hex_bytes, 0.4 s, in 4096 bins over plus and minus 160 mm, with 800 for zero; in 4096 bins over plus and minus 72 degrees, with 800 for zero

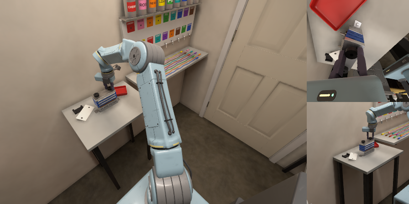R -246 514 655, 0 100 1, 98 0 -19, 28. Base. Camera 635, 0 69 72, 100 0 0

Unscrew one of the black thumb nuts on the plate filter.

8577EB7FC80A8064A9FFF800800800
